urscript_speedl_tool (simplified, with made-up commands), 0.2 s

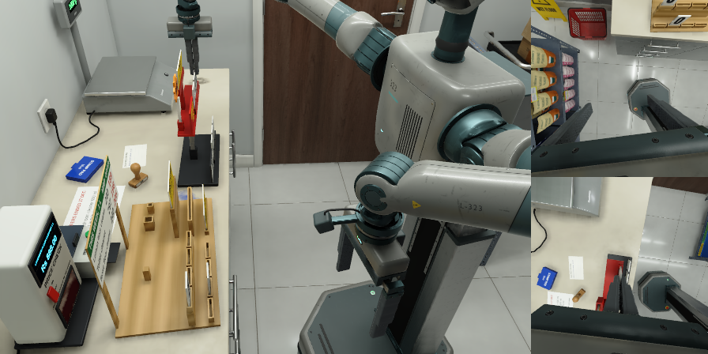R -220 648 1298, 0 100 4, 100 0 6, 3. L 171 652 457, 0 100 0, -27 0 96, 128. Base. Camera 937, 1 64 77, 100 -1 0

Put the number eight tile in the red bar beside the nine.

right: speedl(in_tool([0.016, -0.005, 0.011, -0.02, -0.10, -0.01]), a=5)
right: rq_move(255)
left: speedl(in_tool([0.000, 0.000, 0.000, 0.00, 0.00, 0.00]), a=5)
left: rq_move(0)
set_base([0.000, 0.000, 0.00])
